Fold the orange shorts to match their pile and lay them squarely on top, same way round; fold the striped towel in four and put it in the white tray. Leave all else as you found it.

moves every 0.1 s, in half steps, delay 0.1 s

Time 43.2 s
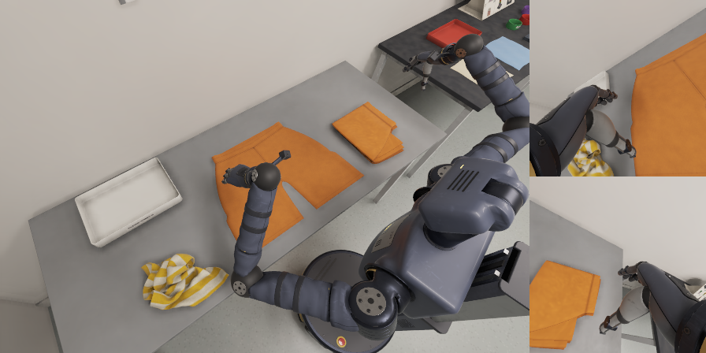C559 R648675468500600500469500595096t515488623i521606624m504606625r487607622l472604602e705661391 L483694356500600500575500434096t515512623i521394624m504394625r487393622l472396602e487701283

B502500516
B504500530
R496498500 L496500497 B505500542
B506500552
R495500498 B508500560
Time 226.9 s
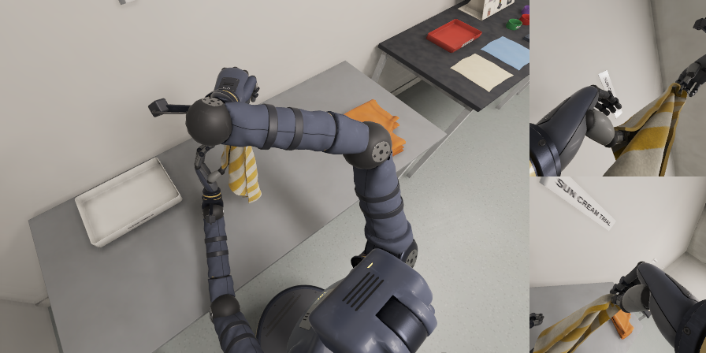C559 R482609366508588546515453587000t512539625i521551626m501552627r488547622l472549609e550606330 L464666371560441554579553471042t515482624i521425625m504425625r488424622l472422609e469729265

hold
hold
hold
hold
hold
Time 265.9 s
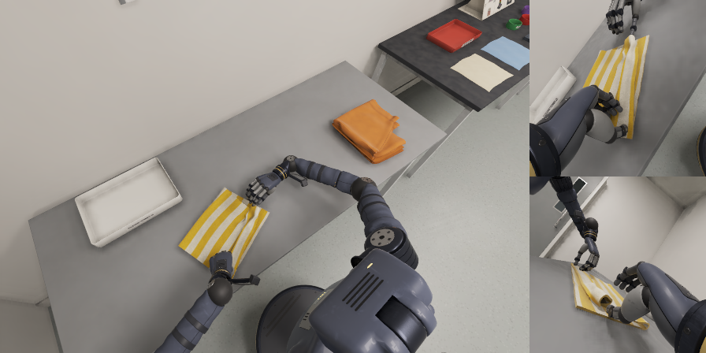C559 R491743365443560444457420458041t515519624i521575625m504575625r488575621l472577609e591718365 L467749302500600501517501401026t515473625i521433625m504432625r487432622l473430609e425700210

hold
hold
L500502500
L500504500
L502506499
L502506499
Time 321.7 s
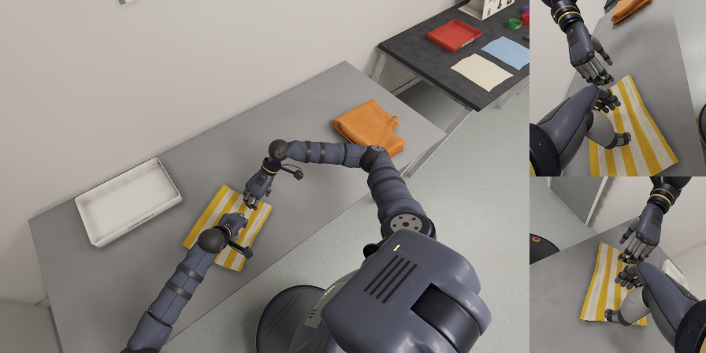C559 R496725357498600498431497427060t515509624i521584625m504584625r488585622l473586610e589678373 L476726326500600499463499407060t515490624i521415626m504416626r487415622l472413610e429678233

R494500492500522500500 L483498497500492500500
R495500491500524500500l500501499 L483498497500490500500
R495498491500524500500l500500499 L483498497502490499500l500499500
R494498492500526500500 L483498497502490499500
R494498492500528500500l500501500 L481498498500490500500
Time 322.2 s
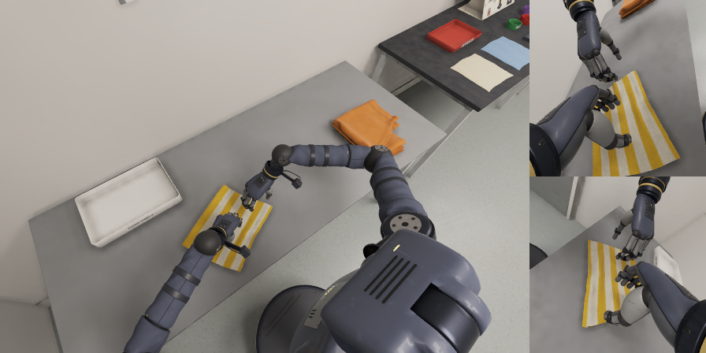C559 R494725355498600498416497446062t515508624i521585625m504585625r488586622l473585610e592678372 L471726325500600500471500404062t515492624i521414626m504415626r487414622l472412609e428678230

R493498490500530500500l500500499 L479500497498490501500
R493498490500530500500l500501499 L477498498500490500500
R493498490500532500500l499503499 L479498497500488500500
R493498490500532500500 L479498497500488500500
R493498490500532500500 L479496497500488500500
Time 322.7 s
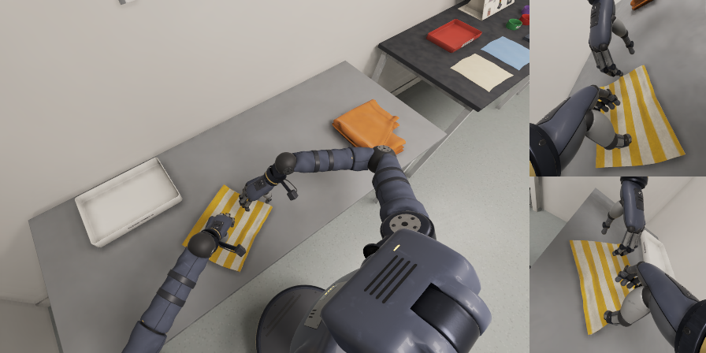C559 R492725353498600498405498470062t515508624i521585625m504585625r488586622l473588609e594679372 L465726325500600500481500402062t515492624i521414626m504415626r487414622l472412610e427678228

R492498488500534500500 L477496498501488502500
R492498488499536498500 L476498497501488502500
R492498488501536497500 L476498497500488500500
R492498488502534499500 L476498497500488500500
R492498488500534500500e483512497 L477498498500488500500
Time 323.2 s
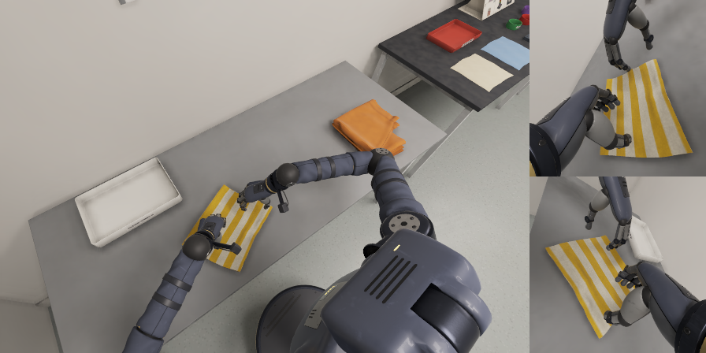C559 R490724350499600499400499503062t515508624i521585625m504585625r488586622l472589609e592682371 L459725324500600500492500400062t515492624i521414626m504415626r487414622l472412610e427677225

R492500488500534500500 L477498498500488500500
R490498489500534500500 L475496499500488500500
R492498488499536498500 L476498497500488500500
R492498488500534500500 L476498497500488500500
R490498489500534500500 L476498497500488500500
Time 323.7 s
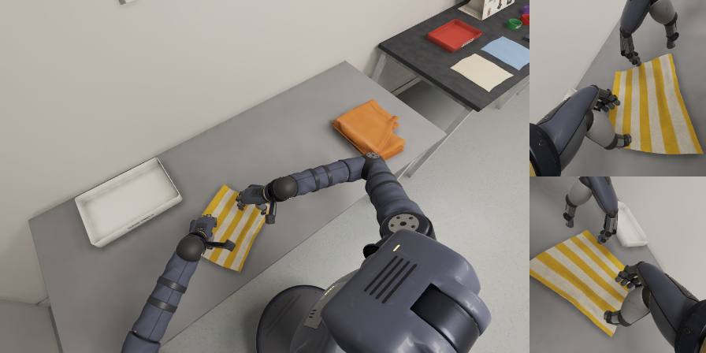C559 R488724347499600499406499535062t515508624i521585625m504585625r488586622l472589609e585687369 L452724323500600500503500400062t515492624i521414626m504415626r487414622l472412610e426677223

R493498490500534500500 L479498497500488500500
R493498490501532497500 L479498497500488500500
R493498490501530497500 L479498497501488502500
R493498490502528499500 L479498499500488500500
R493500490500528500500 L481498498500490500500
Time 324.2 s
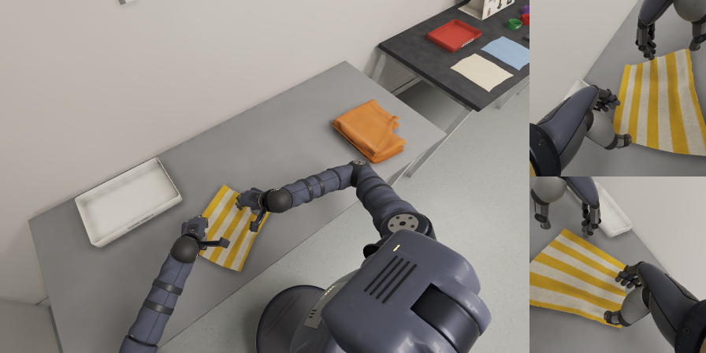C559 R486723345499600500421499562062t515508624i521585625m504585625r488586622l472589609e576693366 L446724323500600500515500401062t515492624i521414626m504415626r487414622l472412610e426677221

R493500490499528498500e463510489 L481498498500490500500
R494500492499526498500 L483498497500492500500
R494498492502524499500 L483498497500492500500
R495500491502522499500 L486498498500492500500
R495500494500520500500 L486498498500492500500
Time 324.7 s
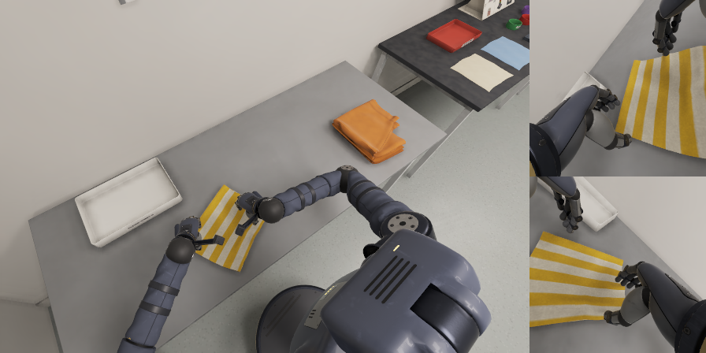C559 R484723342499600500439500579062t515508624i521585625m504585625r488586622l472589609e566696362 L441723322500600500524500403062t515492624i521414626m504415626r487414622l472412610e426677220

R496500496499518498500 L486500498501494502500
R497498495499516498500 L488500499501494502500
L496500500500496500500
R499500498500502500500 L500498500
R500500500
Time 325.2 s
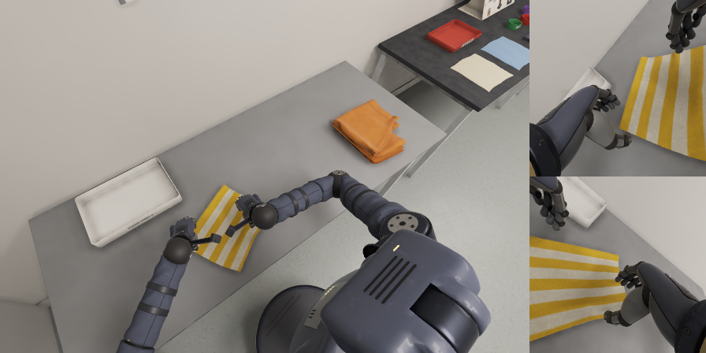C559 R483723341500600499450501587062t515508624i521585625m504585625r488586622l472589609e562697360 L438723322500600500528501404062t515492624i521414626m504415626r487414622l472412610e426677220

hold
hold
B500500505
B500500514
B500500524
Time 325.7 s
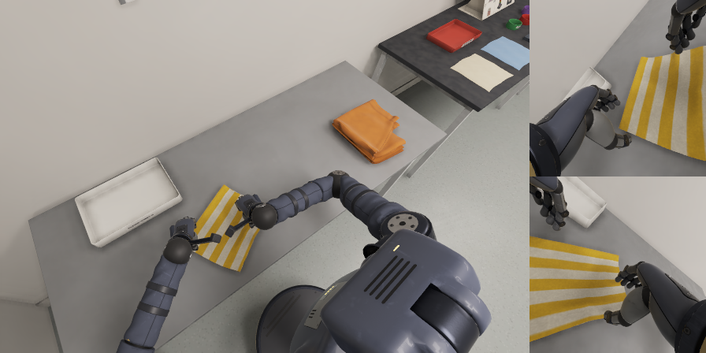C559 R482723341500600499449500586062t515508624i521585625m504585625r488586622l472589609e560697360 L438723321500600500529500404062t515492624i521414626m504415626r487414622l472412610e427677218

L498500496 B500500533
R498500496 B500500542
B500500551
L499500498 B500500558
B500500564
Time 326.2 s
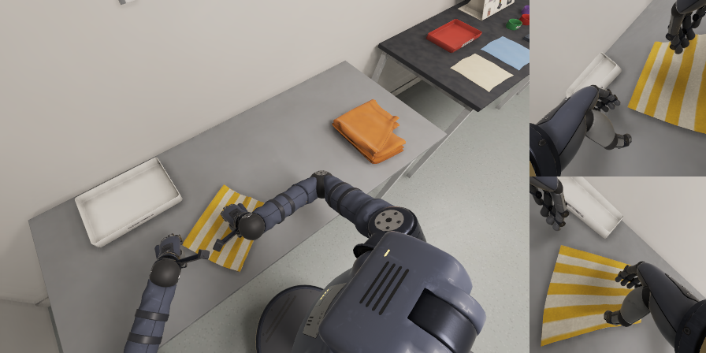C559 R466723326500600499435501576062t515508624i521585625m504585625r488586622l472589609e540697359 L426723299500600500546500411062t515492624i521414626m504415626r487414622l472412610e433677196

L499500498 B500500569
R499498498 B500500574
B500500577
B500500579
L502500499 B500500580
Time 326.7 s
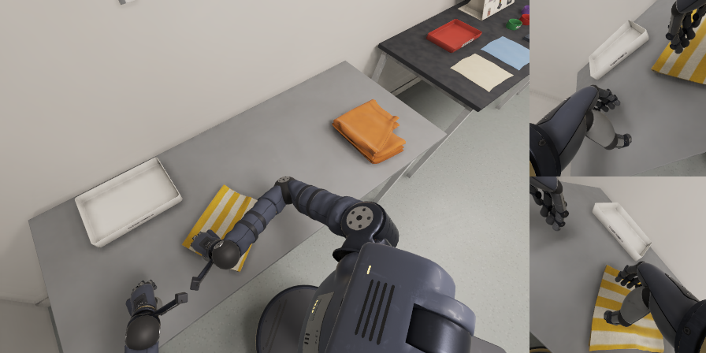C559 R448723301500600499418501557062t515508624i521585625m504585625r488586622l472589609e508697350 L416723264500600500566500425062t515492624i521414626m504415626r487414622l472412610e451677164

B500500580
B500500579
B500500576
B500500572
B500500567
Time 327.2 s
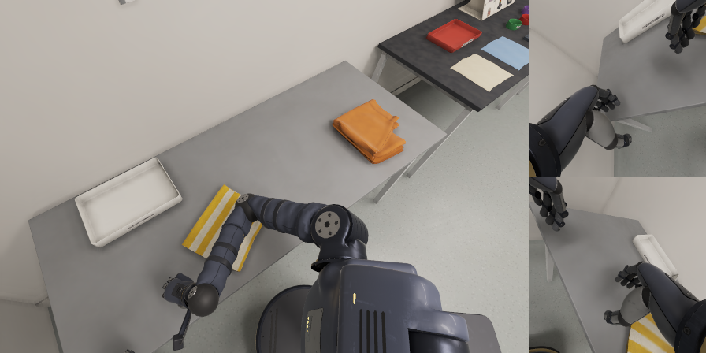C559 R435723263500600500404501528062t515508624i521585625m504585625r488586622l472589609e479697332 L416723219500600500587501450062t515492624i521414626m504415626r487414622l472412610e479677137

B500500562
R501500502 B500500555
B500500546
B500500538
R499500503 L499498503 B500500529
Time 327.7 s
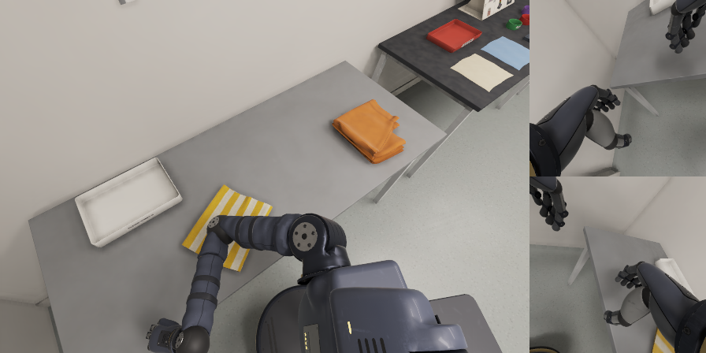C559 R434723241500600500400500510062t515508624i521585625m504585625r488586622l472589609e463697315 L423723193499600500594501467062t515492624i521414626m504415626r487414622l472412610e501677124

B500500519
L499500503 B500500509
R500500504 L499500503 B503500503
L499500503 B510500500
B520500499
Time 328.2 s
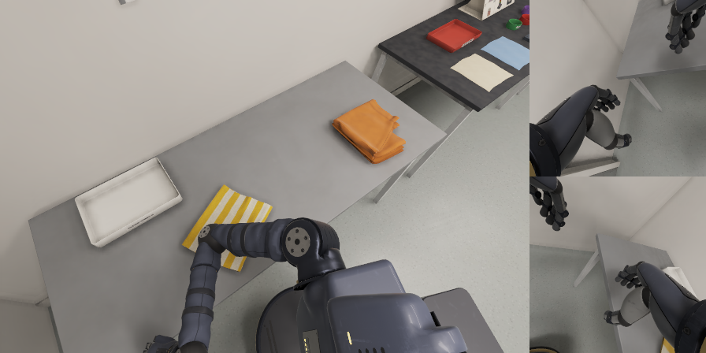C559 R433723235500600500400500505062t515508624i521585625m504585625r488586622l472589609e459697312 L425723187499600500596501472062t515492624i521414626m504415626r487414622l472412610e504677121

B531500499
R494504496 B540500500
B548500500
B554500499
B560500499
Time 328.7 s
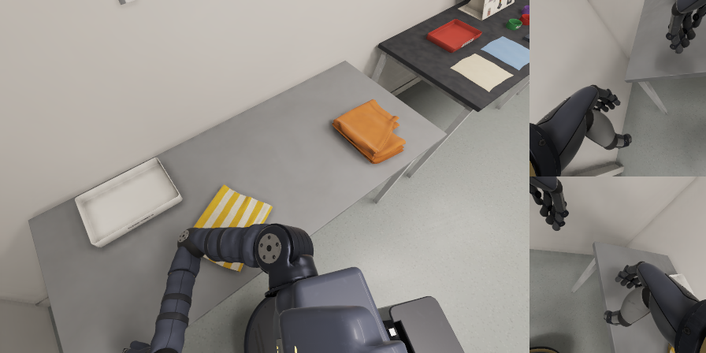C559 R413723230500600500400500505062t515508624i521585625m504585625r488586622l472589609e437697306 L405723182499600500596501472062t515492624i521414626m504415626r487414622l472412610e481677116

B564500500
B567500500
B567500500
B566500500
B564500500
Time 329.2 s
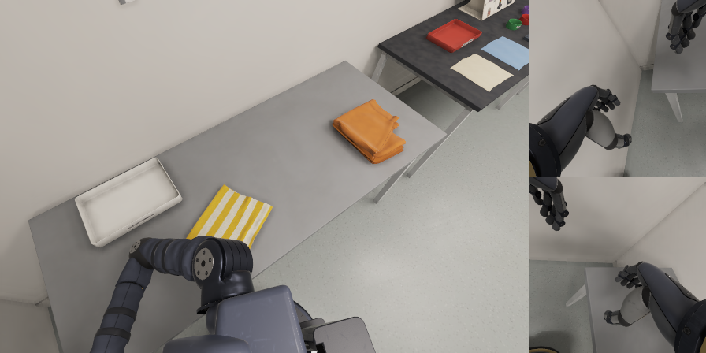C559 R378723222501600500400501505062t515508624i521585625m504585625r488586622l472589609e402697298 L370723174500600500596500472062t515492624i521414626m504415626r487414622l472412610e446677108

B560500500
B554500500
B547500500
B539500500
B529500500
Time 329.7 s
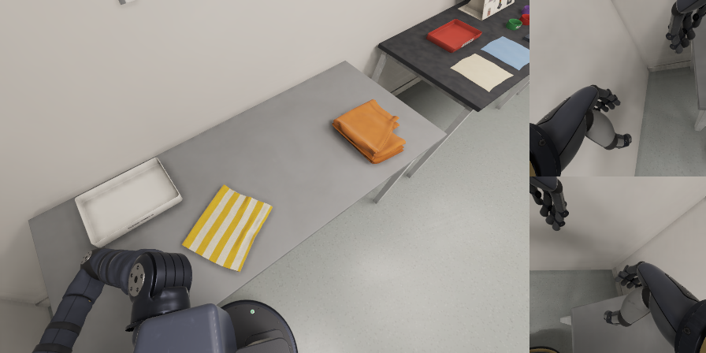C559 R349723215501600500400501505062t515508624i521585625m504585625r488586622l472589609e375697292 L341724167500600500596500472062t515492624i521414626m504415626r487414622l472412610e419677101

B519500499
B509500499
B503500498
B500500494
B499500488
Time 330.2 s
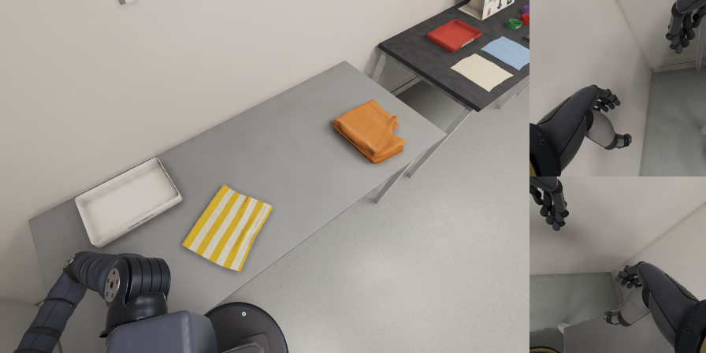C559 R342723214500600500400500505062t515508624i521585625m504585625r488586622l472589609e370697291 L334723166500600500596500471062t515492624i521414626m504415626r487414622l472412610e413677101

B499500481
B500500475
R499500503 L499500503 B500500469
B500500464
B500500459
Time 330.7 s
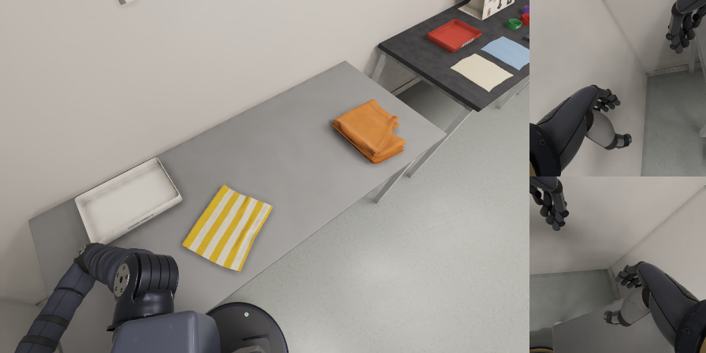C559 R342723225500600500401500514062t515508624i521585625m504585625r488586622l472589609e378697300 L330723178500600500593501463062t515492624i521414626m504415626r487414622l472412610e401677107

L501500502 B500500454
R501500502 B500500449
B500500444
B500500440
L501498502 B500500436
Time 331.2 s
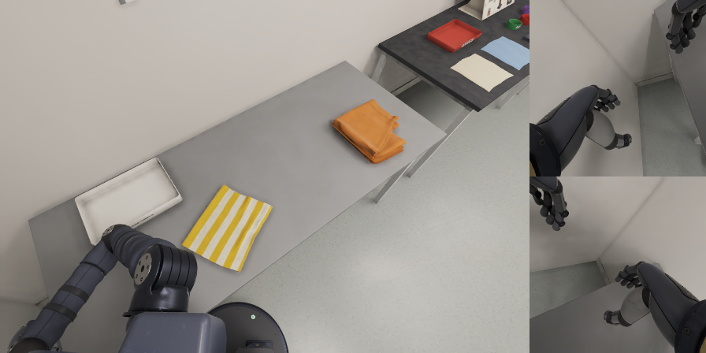C559 R345723248500600499406500533062t515508624i521585625m504585625r488586622l472589609e395697316 L324723205500600500584500446062t515492624i521414626m504415626r487414622l472412610e379677122

B500500432
B500500429
B500500426
L501500502 B500500423
B500500420
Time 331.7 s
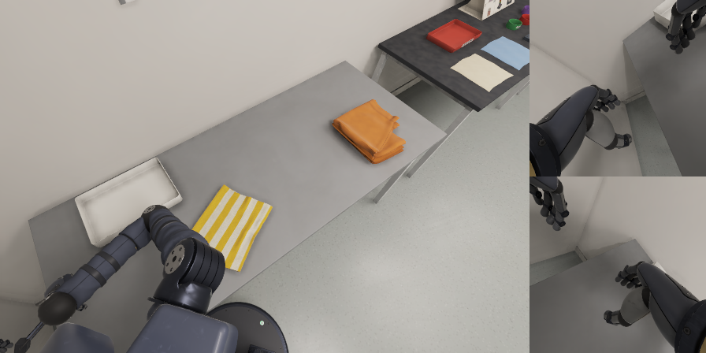C559 R357723279500600499418501557062t515508624i521585625m504585625r488586622l472589609e424697331 L325723243500600500567500425062t515492624i521414626m504415626r487414622l472412610e355677149

B500500418
R503500501 B500500417
B500500416
B500500415
R500498500500502500500 B500500415
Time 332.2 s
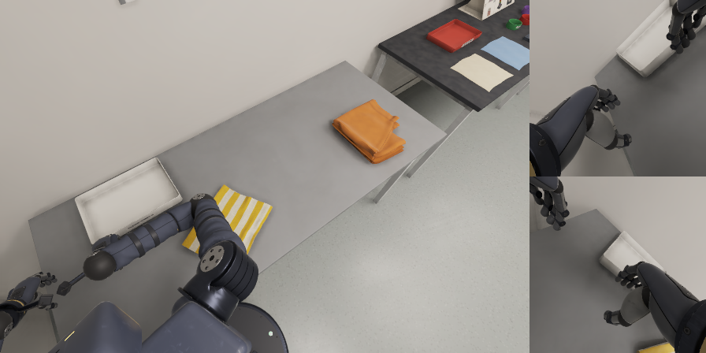C559 R380723310500600499439501580062t515508624i521585625m504585625r488586622l472589609e461697338 L338723285500600500540500408062t515492624i521414626m504415626r487414622l472412610e338677187

B500500415
B500500415
B500500416
B500500418
B500500420
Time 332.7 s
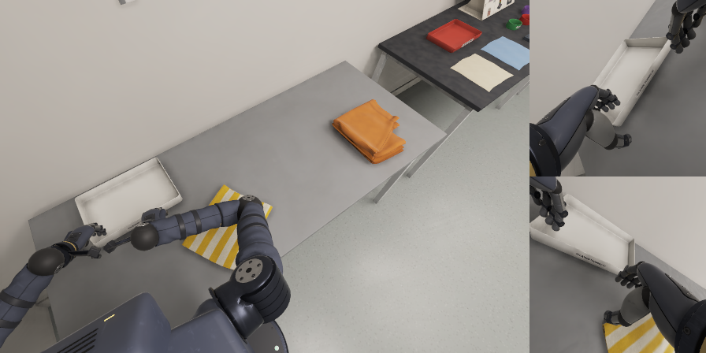C559 R412723332500600499469501595062t515508624i521585625m504585625r488586622l472589609e497697333 L365723322500600500509500400062t515492624i521414626m504415626r487414622l472412610e333677228

B500500422
B500500425
B500500428
B500500431
B500500435
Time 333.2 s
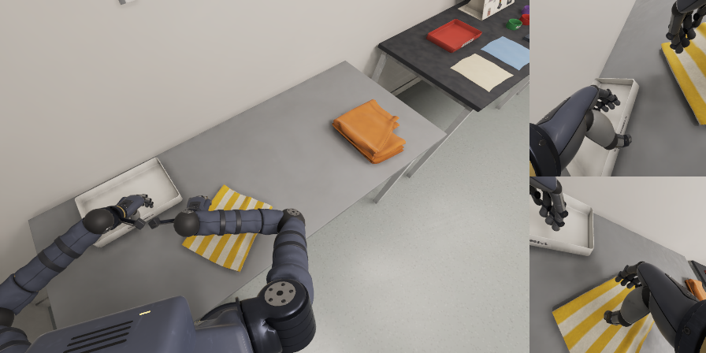C559 R449723342499600499500501600062t515508624i521585625m504585625r488586622l472589609e527697320 L401723348500600500478500403062t515492624i521414626m504415626r487414622l472412610e340677265

B500500439
B500500444
R497500499 L497500499 B500500448
B500500453
B500500458
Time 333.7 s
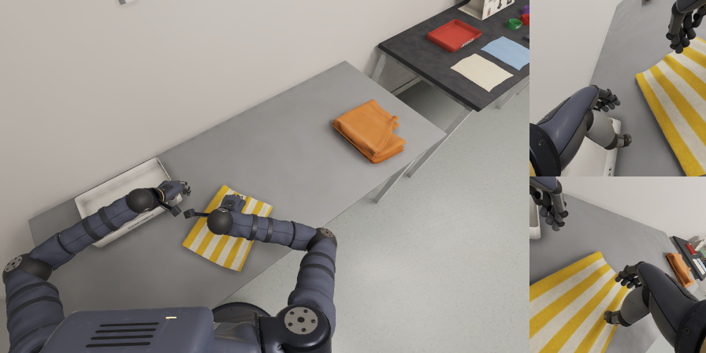C559 R473723343499600499519501598062t515508624i521585625m504585625r488586622l472589609e546698304 L427723357500600500459500409062t515492624i521414626m504415626r487414622l472412610e352677290

B500500464
B500500469
B500500474
R500500500502498499500 B500500480
L497500499 B500500487
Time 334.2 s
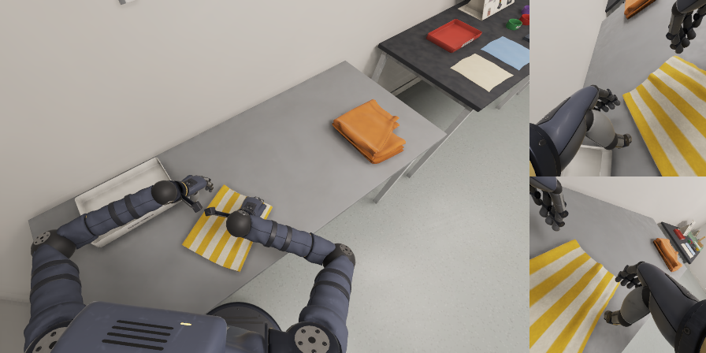C559 R487723341499600500531500595062t515508624i521585625m504585625r488586622l472589609e555697294 L444723361500600500448500414062t515492624i521414626m504415626r487414622l472412610e360677302

R497500499500500500500 B500500493
hold
hold
hold
hold
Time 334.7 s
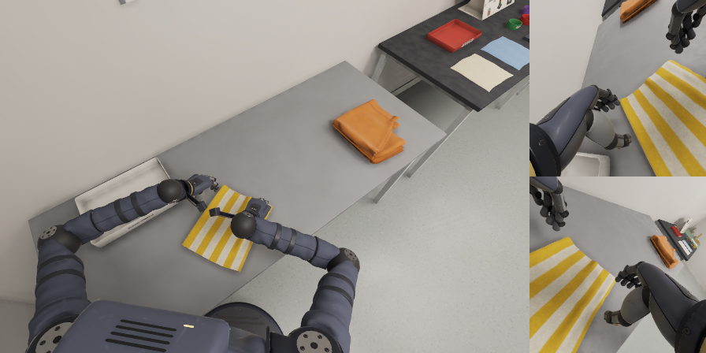C559 R489723340500600500532500595062t515508624i521585625m504585625r488586622l472589609e556698293 L446723361500600500447500415062t515492624i521414626m504415626r487414622l472412610e361677303

R494510492 L495510491
R487520484500498500500 L488520481
R484528481502496499500 L484528477
R483534479502496499500 L485532474502500499500
R486540480502496499500 L487540478
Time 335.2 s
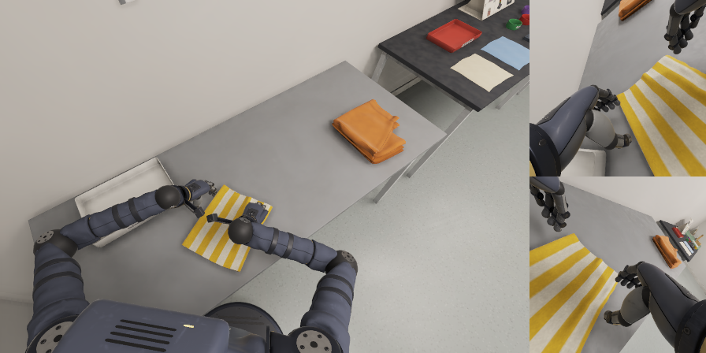C559 R486729337500600501530499595062t515508624i521585625m504585625r488586622l472589609e555701291 L443729357500600501447501415062t515492624i521414626m504415626r487414622l472412610e357679299

R490544485 L490544480
R493546490500498500500 L492546488
R497546495500498500500 L497546495502500499500
R501546497e505508488 L502546499
R502544499 L502544499
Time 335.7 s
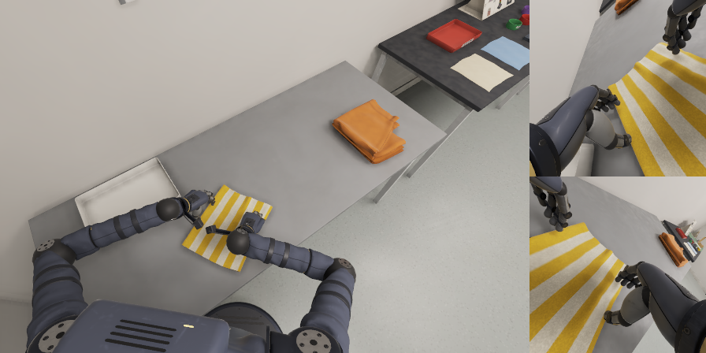C559 R484742334500600501528499596062t515508624i521585625m504585625r488586622l472589609e555705287 L441742354501600502447502415062t515492624i521414626m504415626r487414622l472412610e357685295

R501538502 L500538500
R500530500 L500530500
R500516500 L500516500
hold
L500500500
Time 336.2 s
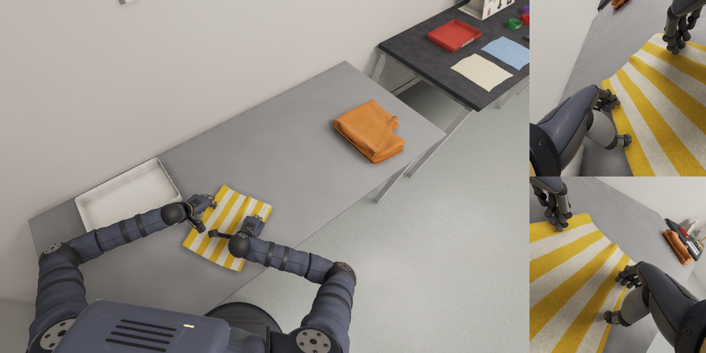C559 R484748334500600501528499596062t515508624i521585625m504585625r488586622l472589609e555706285 L441748354501600502447502415062t515492624i521414626m504415626r487414622l472412610e358688294

R499500498
hold
R500500500
R500502500 L499502498
R499504498 L498504496
R497504495 L496506496
R497504495502500499500 L496506496497502499500
R498504496 L498504496
